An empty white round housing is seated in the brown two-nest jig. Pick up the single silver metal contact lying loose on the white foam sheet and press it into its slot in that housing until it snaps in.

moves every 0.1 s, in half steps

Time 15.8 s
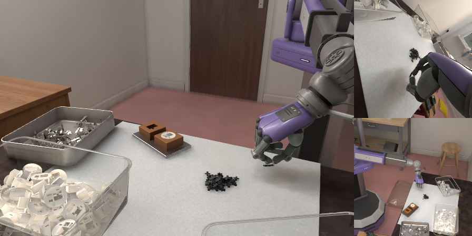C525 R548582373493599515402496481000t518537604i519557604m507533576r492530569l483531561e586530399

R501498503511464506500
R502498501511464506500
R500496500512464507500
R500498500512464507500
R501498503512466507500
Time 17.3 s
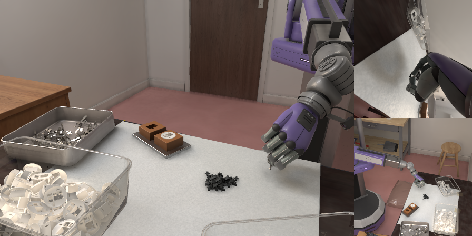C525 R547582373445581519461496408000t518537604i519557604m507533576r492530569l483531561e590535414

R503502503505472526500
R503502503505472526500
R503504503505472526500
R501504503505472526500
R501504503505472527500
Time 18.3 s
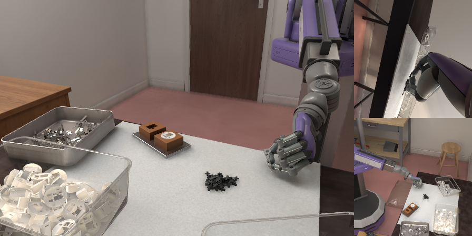C525 R547583373412546489512500401000t518537604i519557604m507533576r492530569l483531561e593548428

R501498503501496503500
hold
R500498500
R500500500
R499504502
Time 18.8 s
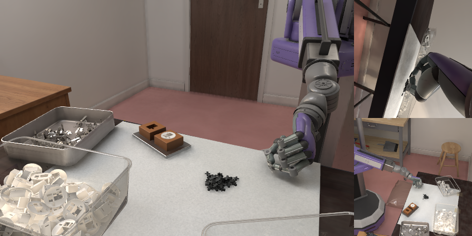C525 R547583373412546489513500401000t518537604i519557604m507533576r492530569l483531561e593548429

R499510502
R501510503
R504508501t501504498
hold
hold
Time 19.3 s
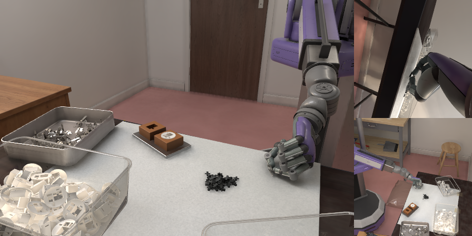C525 R548586373412546489513500401000t518537604i519557604m507533576r492530569l483531561e594550428

hold
R501500503
hold
R503500503
R504500501
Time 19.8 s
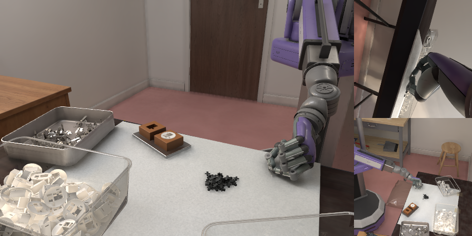C525 R548586373412546489513500401000t519537604i519557604m507533576r492530569l483531561e594551429

hold
hold
hold
R501500503
R504500501
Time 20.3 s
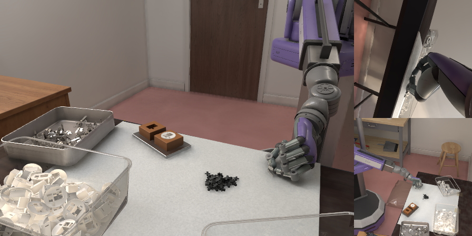C525 R548586373412546489513500401000t519537604i519557604m507533576r492530569l483531561e594551429

R504500501
Rt499502499i500497499r500500498
Rt499501499
Ri500498499
Rt500502500
R499496502t500502500
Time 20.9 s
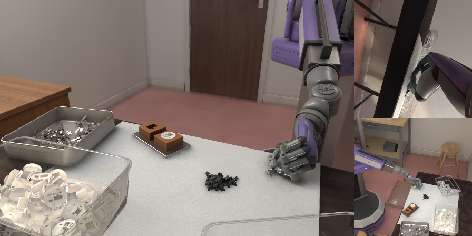C525 R549586373412546489513500401000t518541603i520553602m507533576r492530568l483531561e595551429

R506486502t500500501i500501500m500501503r500500501l500500502
R509476504498502499500t500495502i499506502m500502507r500500505l500500505
R510470502495508492500t499493502i498509502r499501507
R506472500490512486500t500493502m500503505r499502507l500500506
R502478501486518480500t500496500m500501503r500501503
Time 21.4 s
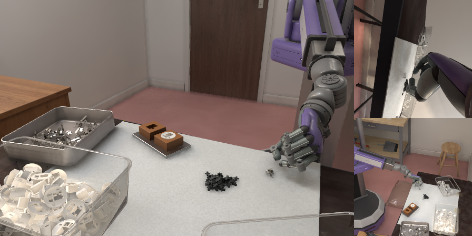C525 R551581373415551492506495400000t518534605i518562604m507536583r491531576l482531567e596546428

R498486499486522475500i500501501m499501503r500501503l500501503
R496490499484522475500r500500501l500501502
R496490499484522475500m500501502l500501502
R496492500484524475500l500501502
R496492500484524475500m500500501
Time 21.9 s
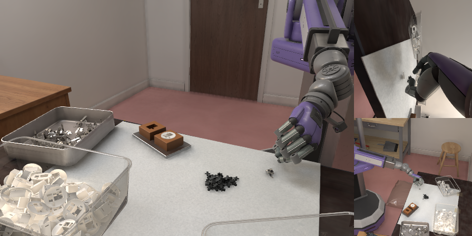C525 R550579373428570500482482403002t518533604i518562605m507537586r491531578l482532570e595541425

R496492500486522475500
R496490500486522475500
R496490500484522475500
R496492500484524475500
R495492502484522475500
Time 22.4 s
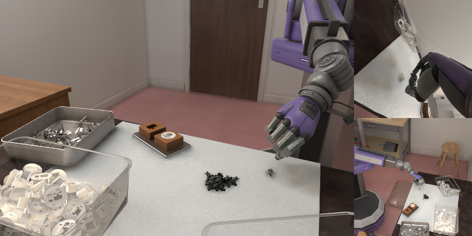C525 R550578373447585503458476412002t518533604i519562605m506536587r491531578l482532570e593536422

R495492502484522475500
R495492502484522475500
R496492500484524475500
R496492500486522475500
R495492502486522475500
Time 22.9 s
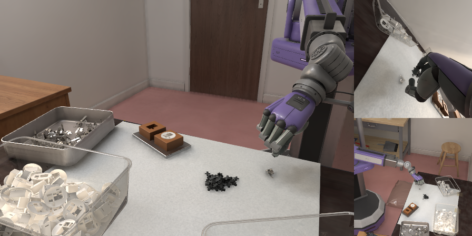C525 R549577373468595499436477426002t518533604i519562605m506536587r491531578l482532570e589531420

R495492502484522475500
R495494502484524475500
R495494502484522475500
R495492502485522473500
R494492504485522473500
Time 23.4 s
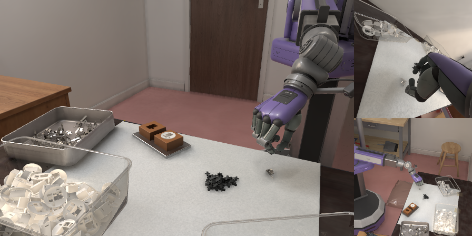C525 R549576373490599489418486444002t518533604i519562605m506536587r491531578l482532570e584527420

R494494504486524475500
R496496505484524475500
R497494503484522475500
R497494503488518481500
R497496503492512486500
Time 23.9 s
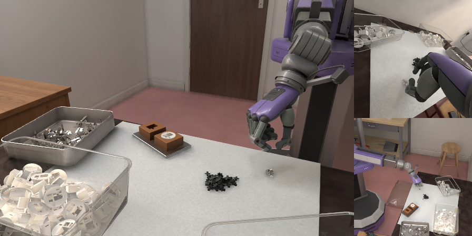C525 R549575373507597478408498461002t518533604i519562605m506536587r491531578l482532570e579525421

R499498502495506492500
hold
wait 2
Ri499502502
Rt500492508i498510510
Rt502477516i497525515
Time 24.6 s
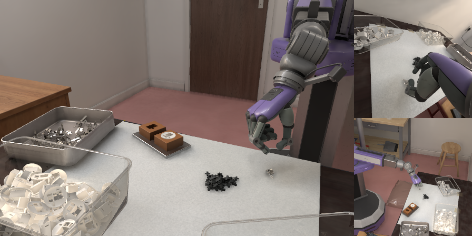C525 R549575373510597476407500464009t518529609i517569612m506536587r491531578l482532570e578524421

Rt499467516i497533511
Rt497467509i499527504
Rt498478502i500517498
Rt499489500
Rt499496500
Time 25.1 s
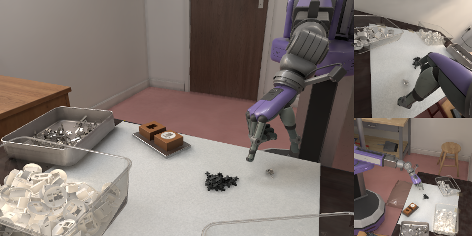C525 R549575373510597476407500464064t516491622i515603619m506536587r491531578l482532570e578524421

hold
R499498502498500499500t499505500i501497501
R497502501495500496500t499508500i500494502
R497504501494500493500t500511500i500491503
R497504501492502493500t500511500i500491502
R497504503492502493500t500511500i500491502
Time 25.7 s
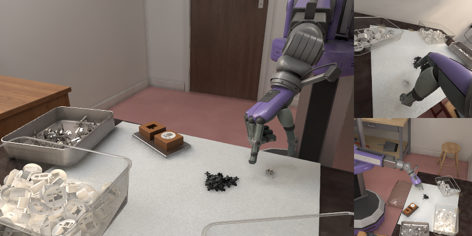C525 R548576372513595472407502464049t515501622i515594621m506536587r491531578l482532570e577525423

R497504503492500493500t500511500i500491502
R497506501492500493500t500509500i500492501
R499506502492500493500t500506500i500491501
R499506502492500493500t500505499i500491500
R497504503492500493500t500504500i500490500
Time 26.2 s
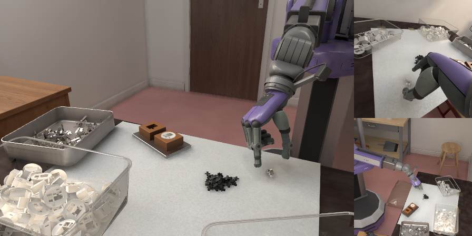C525 R548577372519592466407506464031t515513622i516582623m506536587r491531578l482532570e574528425

R497504501492500493500t500505500i500490500
R497504501492500493500t500506500i500490500
R497504501492500493500t500507500i500490500
R497504501492500493500t500507500
R499506502493500491500t500507500i500495499
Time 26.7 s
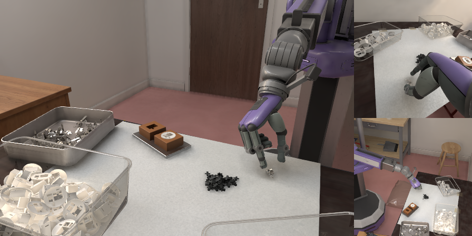C525 R547579372526588459407510463013t515523622i516565623m506536587r491531578l482532570e571530428

R499506504492500493500t500509500i500496500
R497506501492502493500t500505500
R497504501494500493500t500505500i500501500
R497502501496500494500t500502499i500501500
R499500502t501511496i502489497m500499499r500500498l501500499
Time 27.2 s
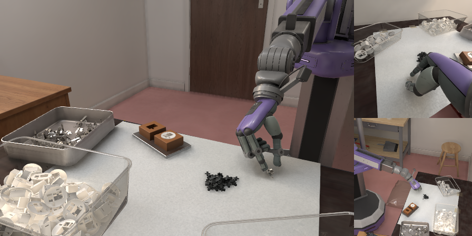C525 R547581372531584455408514463004t515531622i516563622m506536587r491531578l482532570e569532430

Rt500501500i500499500m500500501r500500499l500500501
Rt500507498i500498500m500500499l501500500
Rt502521490i503483493m500499497r500499496l501500498
R499504502499500502500t500502499i501497499m500501500r500499500l500500501
R501512503496500505500t499492503i499507501r500500501
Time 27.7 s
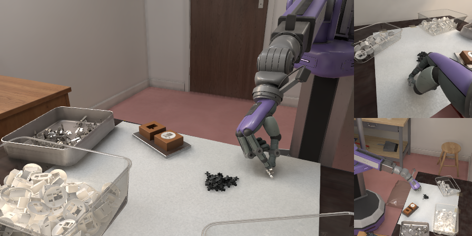C525 R547581372531583454408514463000t516543618i518554620m506536585r491531576l482532569e569533430

R502518501495500507500i498508502m500500502
R501516503499500504500m500500501
R499508502t500498501
R499502502
hold
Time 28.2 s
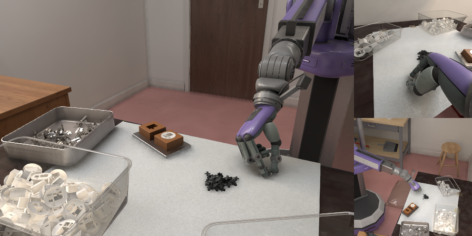C525 R547584372529583453408510463000t515534622i516561622m506536587r491531578l482532570e570536430

hold
hold
Rt500504500i500497499
Rt500505500i501496499
Rt500505500i500497499
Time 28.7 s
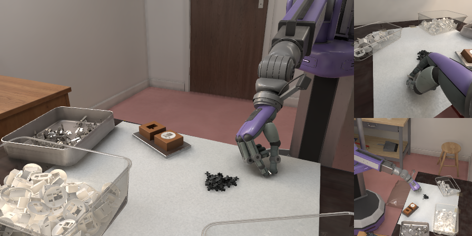C525 R547584372529583453408511463000t516537622i517558621m506536587r491531578l482532570e570536430

Rt499504500i499505501
R500498500t499505500
Rt499505500
Rt500505499i500501500
Ri500498499
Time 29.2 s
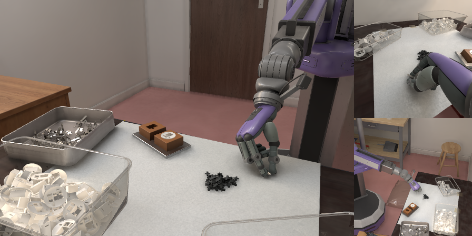C525 R547584372529583453408511463000t516540623i516562622m506537587r491531578l482532570e570536430

Ri500501500
Ri499503501
Ri499505501
Ri499503501
Rt499503500i500501500
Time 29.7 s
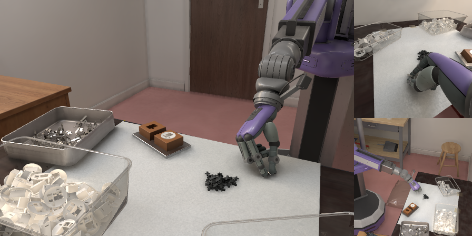C525 R547584372529583453408511463000t516541622i516562622m506537587r491531578l482532570e570536430

Ri501497500
Rt499500500
Rt499500499i500502500
Ri499500500
Ri500496499
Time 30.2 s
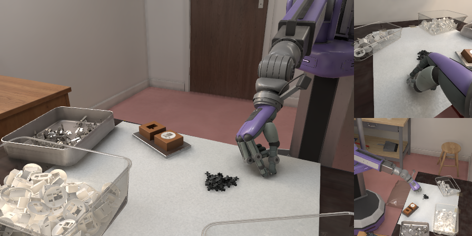C525 R547584372529583453408511463000t516540622i516560622m506537587r491531578l482532570e570536430

hold
Rt499500500
hold
Rt499502499i500501500r500500499
Rt499505498i500498500m500498497r500499497l501500498
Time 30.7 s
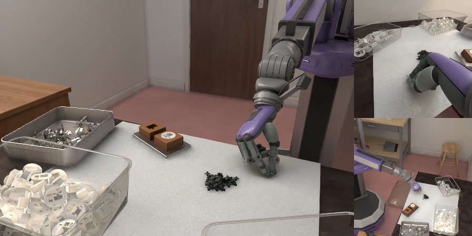C525 R547584372529583453408511463000t516540622i517557621m506537587r491531578l482532570e570536430

Rm500498496r500499496l501500497
Rm500498496r500499496l502499496
Rm500498496r500499496l501500497
Rt500506498i501497499m501498496r500499496l501500497
Rm501498496r500499496
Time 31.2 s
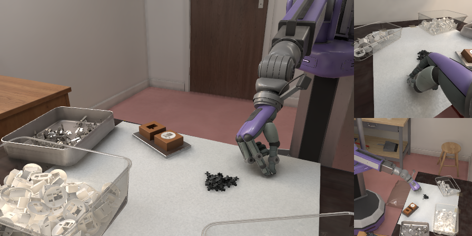C525 R547584372529583453408511463000t516541622i517556621m506535583r492530573l483531565e570536430

Rm500498496
Rm500498496r500500497
hold
hold
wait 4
R499492502
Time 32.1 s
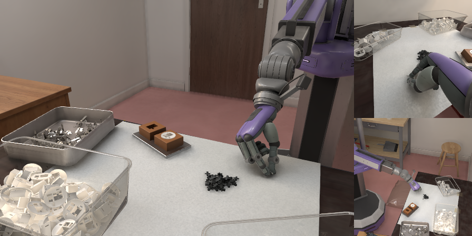C525 R547584372529583453408511463000t516541622i517556621m506535581r492530571l483531564e570536430

R499484502
R497480503
R496480505
R497486503
hold
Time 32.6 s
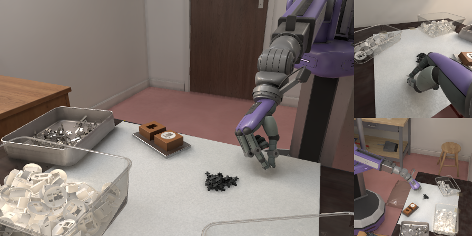C525 R546581372529583453408511463000t516542622i517556621m506535581r492530571l483531564e569533431

R499498502
hold
R499496504
R493490506504496506500
R484484509510492512500
R473476513514490518500
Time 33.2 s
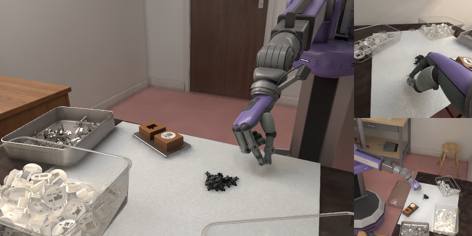C525 R544579373525587458409507460000t516542622i517556621m506535581r492530571l483531564e568531430

R468472518519488522500
R464468521522486526500t501505499i500498500l501500500
R463468518522484526500
R462472520522484526500
R460478521522484527500i500497499
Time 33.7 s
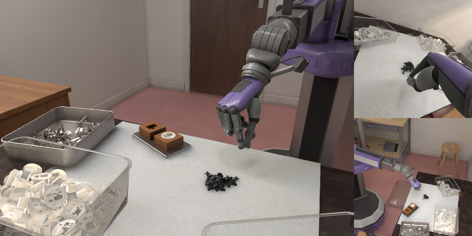C525 R535572378511597476414497449000t517542622i517556621m506534581r492530571l483531563e565523429

R457486524522484527500t500505498i500496499
R454494525522486526500
R454496525522486526500i500497499
R454498525522484527500
R454498525522484527500t499506498m500499498
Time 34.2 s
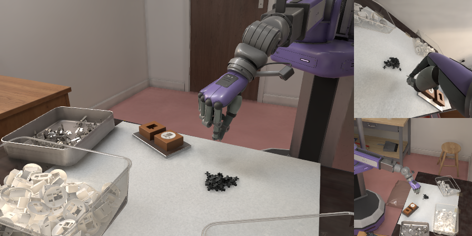C525 R520571386486599498425488435000t517542622i517555621m506534580r492530571l483531563e560522429

R453500527522486526500t499507498i500496499m500499497r500500498
R453500527522486526500i501496499m500499496r500500497l501500499
R453500527522486526500
R453500527522484527500
R453500527522484527500
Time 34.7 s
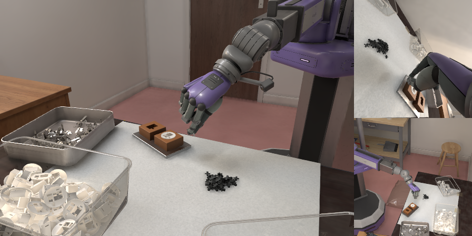C525 R507571393462592513438486422000t517543622i517555621m506534578r492530569l483531562e555524430

R453500529522484527500
R453500527522486526500
R456502526522486526500
R461504524519488522500
R471510519513490516500
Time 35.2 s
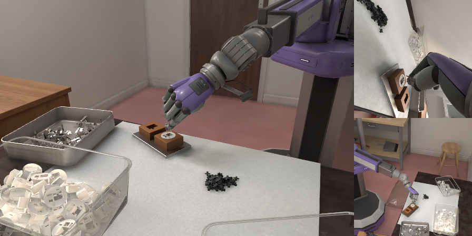C525 R495571399443579523451489414000t517543622i517555621m506534578r492530569l483531562e551529433

R485514511507494509500t500505498i500497499
R493510506m501499499r499500499l500500501
Rr499500500
Rm500499500l501500502
hold
R502498501
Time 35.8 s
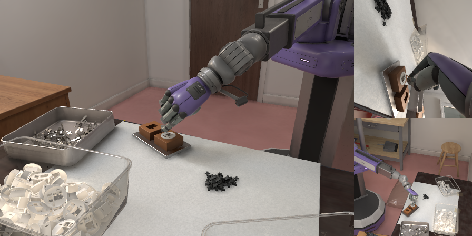C525 R493573400439575524453490412000t517543622i517556621m506534578r492529570l483531563e550532434

R503498499502506501500
R503498499504514500500
R503498497504518500500
R503498497504518500500
R503500499504518500500
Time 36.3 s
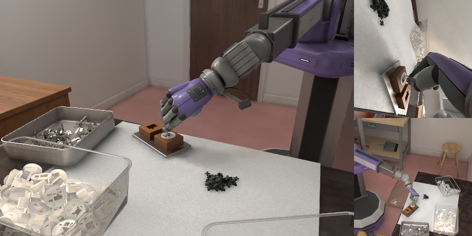C525 R494574400442575533444493418000t517543622i517556621m506534579r492530570l483531563e551531428

R503500499505518498500
R503498497505518498500
R501498496504518500500
R501500498504516500500t498505498
R503502499503510499500
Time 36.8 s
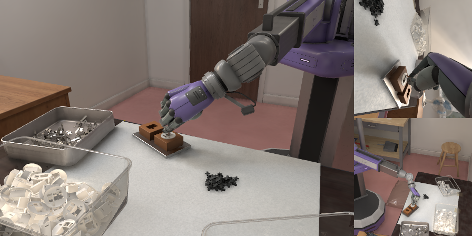C525 R494574399449574545431497427000t517543622i517556621m506534579r492530570l483531563e551531420

R503500499500506500500
R502498501500502500500
hold
hold
R499500502
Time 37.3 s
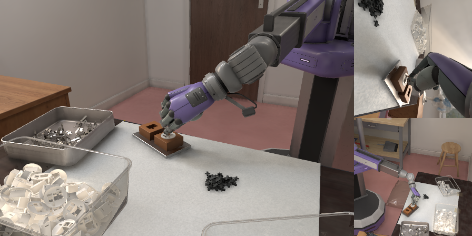C525 R495574399451574546430497429000t516543622i517556621m506534579r492530570l483531563e551532418

R498502499
R498504499
hold
R501502503
hold
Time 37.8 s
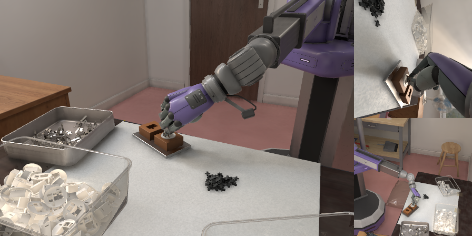C525 R494576399451574546430497429000t516543622i517556621m506534579r492530570l483531563e551532418

hold
hold
R501498503502500501500
R502498501505500504500
R502498501505500504500
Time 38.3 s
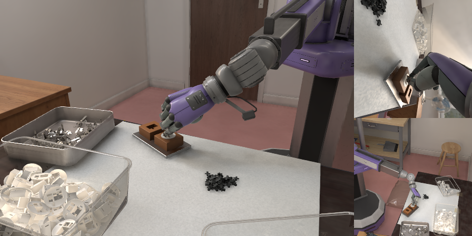C525 R495576399450572547430498429000t516543622i517556621m506534579r492530570l483531563e551533418

R502498501505500504500
R502498501505500504500
R500498500505500504500
R500500500505500504500
R502500501504500506500
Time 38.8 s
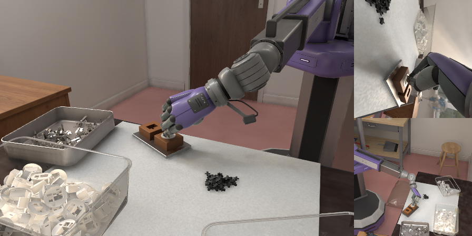C525 R495576398447568551430498429000t516543622i517556621m506534579r492530570l483531563e552535416

R502498501504500506500
R502498501503500503500
R502500501504500501500
R502500501504500501500
R502498501503500503500
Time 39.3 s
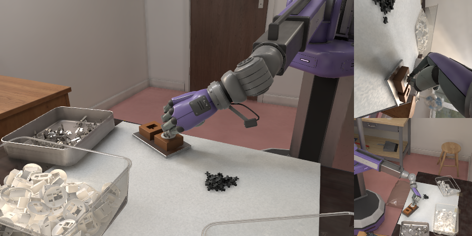C525 R495576398445564553430499429000t516543622i517556621m506534579r492530570l483531563e553536414

R502498501
R502500501503500503500
hold
R499500502
hold
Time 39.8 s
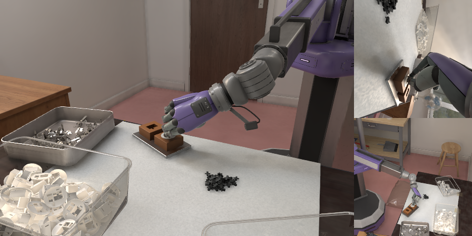C525 R495576398444562554430499429000t516543622i517556621m506534579r492530570l483531563e554537414

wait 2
Rt499503499i500498500r500500499l500500501
Rt500501500i500501500r500500501l500500501
Rt500499500r499500500l501500500
Rr500500499l501500500
Rt500499499i500501500r500500499
